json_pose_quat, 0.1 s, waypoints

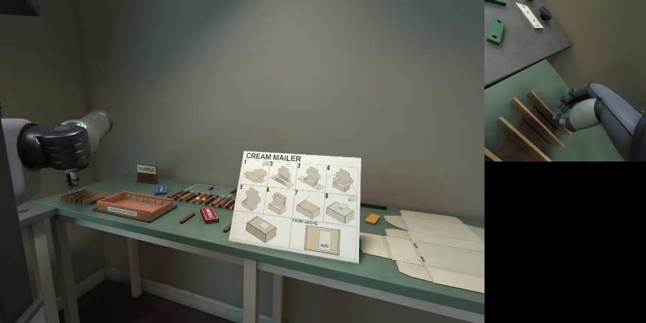R 597 104 55, 0 0 -100, 50 87 0, 9, tips 13 28 104, 20 49 105, 5 50 105, -9 34 55. Base. Camera -627 -513 411, 97 -14 -20, -14 -99 1
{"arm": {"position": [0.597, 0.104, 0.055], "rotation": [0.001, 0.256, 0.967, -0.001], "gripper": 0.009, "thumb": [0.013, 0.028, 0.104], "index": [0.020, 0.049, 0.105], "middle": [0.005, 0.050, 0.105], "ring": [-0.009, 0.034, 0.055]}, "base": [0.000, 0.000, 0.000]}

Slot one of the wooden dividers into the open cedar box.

{"arm": {"position": [0.601, 0.106, 0.032], "rotation": [-0.006, 0.259, 0.966, 0.000], "gripper": 0.011, "thumb": [0.013, 0.027, 0.105], "index": [0.020, 0.051, 0.106], "middle": [0.005, 0.051, 0.106], "ring": [-0.009, 0.034, 0.056]}}
